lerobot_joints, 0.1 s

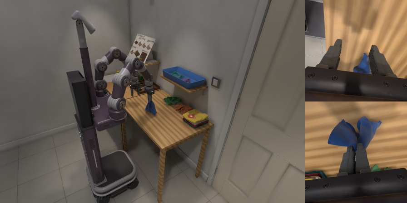R joints -24 21 21 97 -3 36 26, 442 -26 172, 9 1 -100, 0 100 1, 7. L joints -1 9 34 105 4 32 -92, 393 172 148, -1 -4 -100, 100 0 -1, 58. Torso joints 672. Base. Camera -294 -1190 951, 48 72 -50, 84 -54 2
{"right_j1.pos": -24.0, "right_j2.pos": 21.5, "right_j3.pos": 20.9, "right_j4.pos": 96.7, "right_j5.pos": -2.8, "right_j6.pos": 35.9, "right_j7.pos": 26.1, "right_grip.pos": 8, "left_j1.pos": -1.4, "left_j2.pos": 9.2, "left_j3.pos": 34.2, "left_j4.pos": 104.7, "left_j5.pos": 4.3, "left_j6.pos": 32.2, "left_j7.pos": -92.4, "left_grip.pos": 62, "t1.pos": 672.4, "forward.pos": 0.0, "left.pos": 0.0, "turn_left.pos": 0.0}

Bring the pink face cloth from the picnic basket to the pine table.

{"right_j1.pos": -19.7, "right_j2.pos": 22.9, "right_j3.pos": 23.2, "right_j4.pos": 97.8, "right_j5.pos": -2.4, "right_j6.pos": 31.4, "right_j7.pos": 21.6, "right_grip.pos": 6, "left_j1.pos": -1.4, "left_j2.pos": 9.3, "left_j3.pos": 34.2, "left_j4.pos": 104.7, "left_j5.pos": 4.3, "left_j6.pos": 32.2, "left_j7.pos": -92.4, "left_grip.pos": 62, "t1.pos": 672.4, "forward.pos": -0.1, "left.pos": 0.0, "turn_left.pos": 0.0}
